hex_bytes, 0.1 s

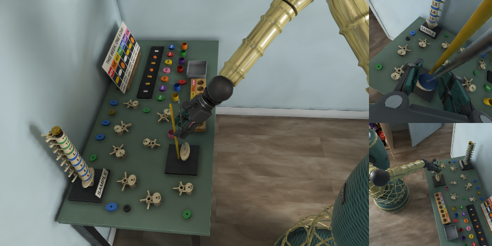R -73 830 663, -64 76 -9, -14 0 99, 44. Base. Camera 1063, -5 77 64, 100 7 0

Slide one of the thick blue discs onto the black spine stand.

74F7FF8CC800800800AF0800800800
